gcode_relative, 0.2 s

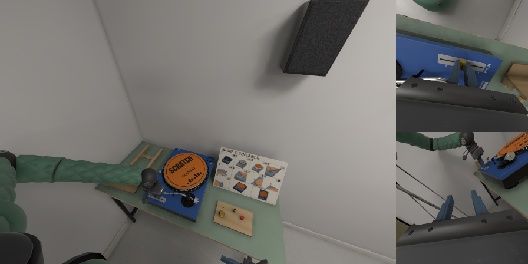R 226 -67 202, 24 97 0, 87 -22 -43, 42. L 473 321 122, 0 0 -100, 18 98 0, 12. Base. Head 9 39. Camera 140 16 924, 77 12 -63, 16 -99 0

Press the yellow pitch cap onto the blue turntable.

T2 G91 G1 X-0.1 Y0.1 Z1.0 A0.0 B0.0 C0.0 S0.0
